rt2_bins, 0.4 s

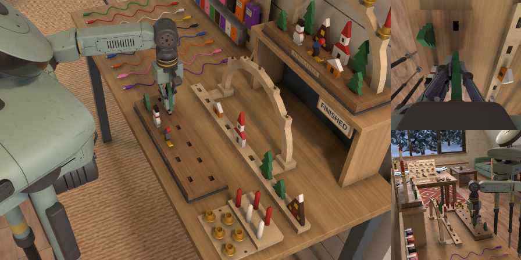R 665 120 88, 0 0 -100, 93 -38 0, 11. Base. Camera -88 -684 1004, 53 49 -69, 68 -73 1

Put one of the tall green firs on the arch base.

0 128 128 122 128 128 128 255 128 128 128
